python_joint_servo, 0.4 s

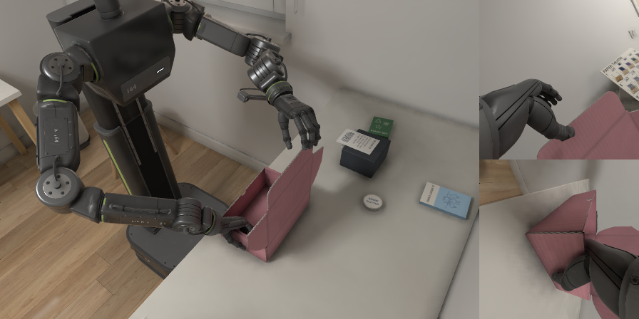R joints 54 44 -79 83 77 -26 -69, 593 -168 822, 59 -9 -80, 5 100 -7, 4, tips 11 32 102, 20 48 104, 3 49 104, -10 49 101, -23 48 92. L joints 65 20 -56 91 25 -50 50, 666 -27 1121, 46 -40 -80, -79 22 -57, 52, tips 12 -7 105, 18 -71 105, 4 -71 105, -11 -72 102, -23 -71 93. Torso joints 756. Base. Camera 954 -533 1665, -48 52 -71, 79 61 -9
right.servo_j([0.939, 0.776, -1.384, 1.448, 1.345, -0.454, -1.199])
right.gripper.move(0.004)
right.move_thumb(0.011, 0.032, 0.102)
right.move_index(0.020, 0.048, 0.104)
right.move_middle(0.003, 0.049, 0.104)
right.move_ring(-0.010, 0.049, 0.101)
right.move_little(-0.023, 0.048, 0.092)
left.servo_j([1.129, 0.349, -0.978, 1.580, 0.445, -0.864, 0.877])
left.gripper.move(0.052)
left.move_thumb(0.012, -0.007, 0.105)
left.move_index(0.018, -0.071, 0.105)
left.move_middle(0.004, -0.071, 0.105)
left.move_ring(-0.011, -0.072, 0.102)
left.move_little(-0.023, -0.071, 0.093)
torso.move(0.756)
base.move(0.000, 0.000, 0.000)

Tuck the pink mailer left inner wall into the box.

right.servo_j([0.930, 0.771, -1.386, 1.425, 1.367, -0.443, -1.232])
right.gripper.move(0.000)
right.move_thumb(0.017, 0.062, 0.086)
right.move_index(0.017, 0.033, 0.097)
right.move_middle(0.004, 0.041, 0.100)
right.move_ring(-0.010, 0.048, 0.100)
right.move_little(-0.023, 0.047, 0.091)
left.servo_j([1.125, 0.337, -0.981, 1.558, 0.426, -0.850, 0.875])
left.move_ring(-0.010, -0.072, 0.102)
left.move_little(-0.023, -0.075, 0.092)
